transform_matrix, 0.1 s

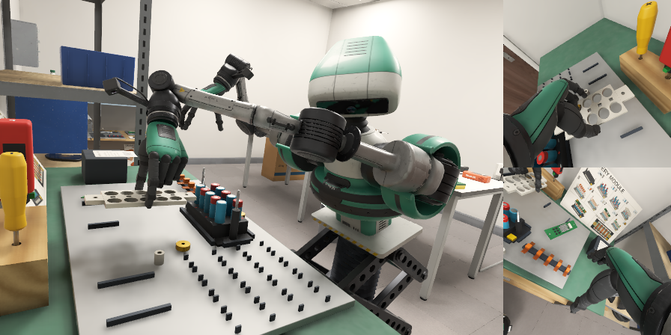R 421 -308 185, 0 1 -100, 100 0 0, 96, tips 15 -12 123, 21 106 124, 4 106 125, -13 107 122, -28 104 102. L 671 15 102, 21 0 -98, -2 -100 0, 44, tips 15 -7 125, 15 -87 126, 6 -45 63, -10 -42 56, -22 -42 51. Base. Camera 821 587 313, -54 -81 -24, -84 52 13
right matrix: -0.001 1.000 -0.004 0.421 1.000 0.001 0.005 -0.308 0.005 -0.004 -1.000 0.185; gripper: 0.096; thumb: 0.015 -0.012 0.123; index: 0.021 0.106 0.124; middle: 0.004 0.106 0.125; ring: -0.013 0.107 0.122; little: -0.028 0.104 0.102
left matrix: 0.977 -0.018 0.212 0.671 -0.018 -1.000 -0.003 0.015 0.212 -0.001 -0.977 0.102; gripper: 0.044; thumb: 0.015 -0.007 0.125; index: 0.015 -0.087 0.126; middle: 0.006 -0.045 0.063; ring: -0.010 -0.042 0.056; little: -0.022 -0.042 0.051
base: 0.000 0.000 0.000

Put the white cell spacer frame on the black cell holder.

right matrix: -0.001 1.000 -0.004 0.421 1.000 0.001 0.004 -0.308 0.004 -0.004 -1.000 0.185
left matrix: 0.974 -0.083 0.211 0.664 -0.082 -0.997 -0.017 0.016 0.211 -0.001 -0.977 0.117; gripper: 0.029; thumb: 0.016 -0.023 0.124; index: 0.016 -0.072 0.125
